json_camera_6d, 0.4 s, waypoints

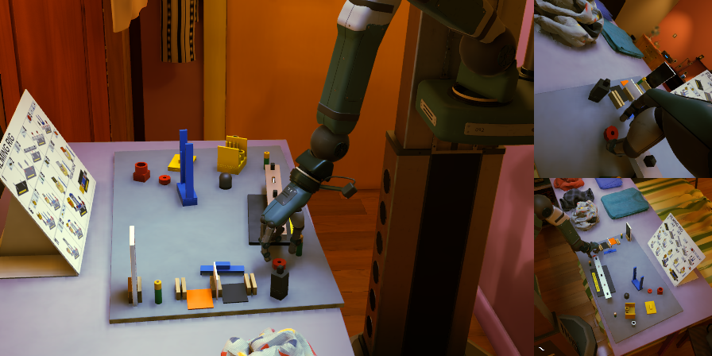R 26 146 1527, -3 89 46, -86 22 -47, 25, tips 15 19 125, 15 75 126, 6 43 74. Base. Camera 885, 4 -89 -46
{"arm": {"position": [0.026, 0.146, 1.527], "rotation": [0.517, 0.411, -0.750, -0.855, 0.215, -0.471], "gripper": 0.025, "thumb": [0.015, 0.019, 0.125], "index": [0.015, 0.075, 0.126], "middle": [0.006, 0.043, 0.074]}, "base": [0.000, 0.000, 0.000]}

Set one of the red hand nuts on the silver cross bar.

{"arm": {"position": [0.025, 0.168, 1.538], "rotation": [0.516, 0.413, -0.751, -0.856, 0.215, -0.470], "gripper": 0.026, "thumb": [0.015, 0.018, 0.125], "index": [0.015, 0.075, 0.126], "middle": [0.006, 0.043, 0.074]}, "base": [0.000, 0.000, 0.000]}
